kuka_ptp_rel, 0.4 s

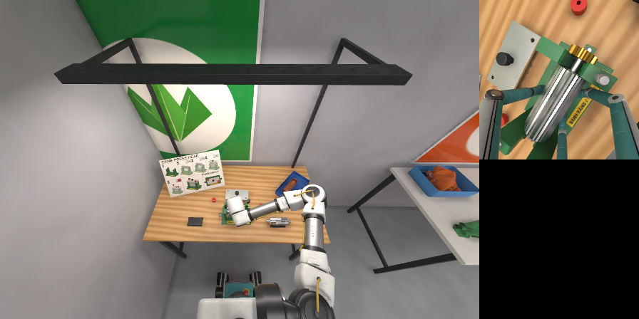R joints 90 25 -115 123 59 -74 -72, 499 6 69, 28 -1 -96, -96 4 -28, 40, tips 0 -31 199, 17 17 198, -16 17 198. Torso joints 437. Base. Camera 63 -7 1109, 65 -1 -76, -2 -100 0

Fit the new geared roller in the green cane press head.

PTP_REL {A1 -2.36, A2 -0.51, A3 -1.44, A4 -1.66, A5 -2.86, A6 1.10, A7 0.40}
GRIP(24.6)
